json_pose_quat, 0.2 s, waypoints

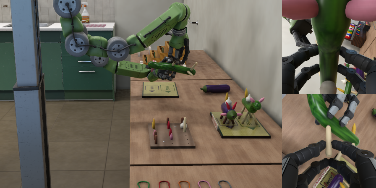R 582 -95 277, 12 39 -91, 80 51 32, 6, tips 18 -11 146, 18 11 147, -18 4 146, -18 -6 146. L 562 -24 228, 20 -93 32, -23 -36 -90, 28, tips 19 22 146, 18 -22 146, -18 -22 146, -18 22 146. Base. Camera 142 -1916 646, 14 95 -27, 99 -14 0
{"right": {"position": [0.582, -0.095, 0.277], "rotation": [0.040, -0.451, -0.867, -0.206], "gripper": 0.006, "thumb": [0.018, -0.011, 0.146], "index": [0.018, 0.011, 0.147], "middle": [-0.018, 0.004, 0.146], "ring": [-0.018, -0.006, 0.146]}, "left": {"position": [0.562, -0.024, 0.228], "rotation": [0.036, 0.150, -0.564, 0.811], "gripper": 0.028, "thumb": [0.019, 0.022, 0.146], "index": [0.018, -0.022, 0.146], "middle": [-0.018, -0.022, 0.146], "ring": [-0.018, 0.022, 0.146]}, "base": [0.000, 0.000, 0.000]}

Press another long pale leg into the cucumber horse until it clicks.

{"right": {"position": [0.582, -0.091, 0.273], "gripper": 0.000, "thumb": [0.018, 0.001, 0.141], "index": [0.018, -0.008, 0.138], "middle": [-0.018, -0.012, 0.138], "ring": [-0.018, 0.008, 0.138]}, "left": {"position": [0.563, -0.024, 0.228], "gripper": 0.014, "thumb": [0.019, 0.000, 0.136], "index": [0.018, 0.010, 0.131], "middle": [-0.018, 0.009, 0.132], "ring": [-0.018, -0.010, 0.131]}}
